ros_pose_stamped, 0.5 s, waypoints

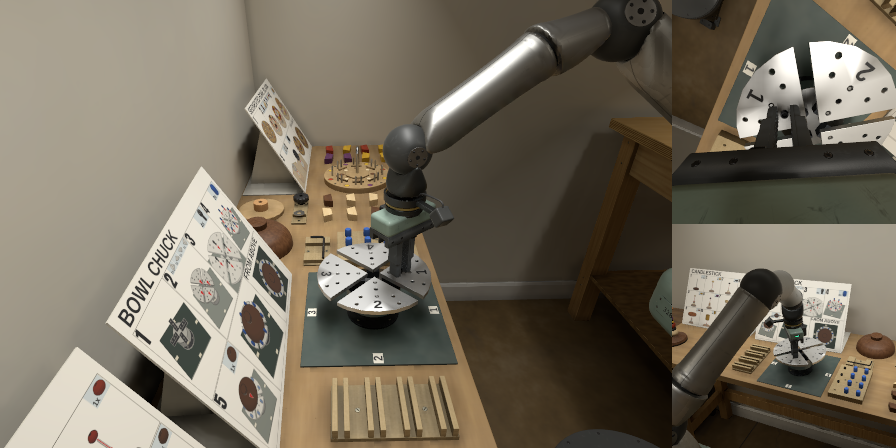R 607 -84 105, 0 0 -100, 80 60 0, 14. Base. Camera 715 541 556, 1 -87 -50, -100 0 -2
pose: {position: {x: 0.6073, y: -0.0839, z: 0.1047}, orientation: {x: -0.448, y: -0.894, z: 0.001, w: 0.000}}
gripper: {position: 0.0145}
base: {forward: 0.0000, left: 0.0000, turn_left: 0.000}

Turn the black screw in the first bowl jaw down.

pose: {position: {x: 0.6077, y: -0.0847, z: 0.1050}, orientation: {x: -0.011, y: -1.000, z: 0.000, w: 0.000}}
gripper: {position: 0.0143}
base: {forward: 0.0000, left: -0.0003, turn_left: 0.000}
